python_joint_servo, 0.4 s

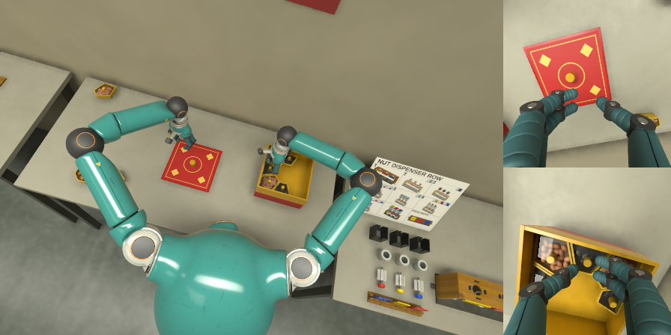R joints 122 63 -98 104 109 -75 50, 479 -148 127, -1 2 -100, 98 20 0, 22, tips 0 -21 146, 12 20 147, -12 16 146. L joints 126 71 -104 100 -68 77 115, 502 229 153, 1 0 -100, 40 92 0, 26, tips 0 22 146, 12 -21 146, -12 -21 147. Torso joints 442. Base. Camera -77 30 1208, 44 -8 -89, 11 -98 14
right.servo_j([2.124, 1.095, -1.707, 1.814, 1.905, -1.301, 0.880])
right.gripper.move(0.022)
right.move_thumb(0.000, -0.021, 0.146)
right.move_index(0.012, 0.020, 0.147)
right.move_middle(-0.012, 0.016, 0.146)
left.servo_j([2.198, 1.242, -1.811, 1.742, -1.192, 1.342, 2.004])
left.gripper.move(0.026)
left.move_thumb(0.000, 0.022, 0.146)
left.move_index(0.012, -0.021, 0.146)
left.move_middle(-0.012, -0.021, 0.147)
torso.move(0.442)
base.move(0.000, 0.000, 0.000)

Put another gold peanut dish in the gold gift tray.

right.servo_j([2.213, 0.971, -1.686, 1.822, 1.959, -1.332, 1.022])
right.gripper.move(0.026)
right.move_thumb(0.000, -0.022, 0.145)
right.move_index(0.012, 0.022, 0.146)
right.move_middle(-0.012, 0.021, 0.146)
left.servo_j([2.200, 1.244, -1.811, 1.744, -1.192, 1.343, 2.004])
left.move_thumb(0.000, 0.023, 0.146)
left.move_middle(-0.012, -0.021, 0.146)
